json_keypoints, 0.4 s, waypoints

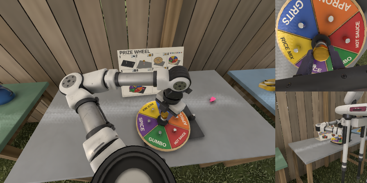R 494 -160 111, 0 0 -100, -82 -57 0, 36. Base. Camera 250 -7 549, 68 -6 -73, -9 -100 0
{"arm": {"points": [493.7, -159.4, 231.4, 517.3, -143.6, 111.5, 470.9, -175.7, 111.4]}, "base": [0.0, 0.0, 0.000]}

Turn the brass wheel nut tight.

{"arm": {"points": [493.7, -159.5, 231.5, 510.7, -144.3, 111.5, 477.4, -175.1, 111.4]}, "base": [-0.1, -0.2, 0.000]}
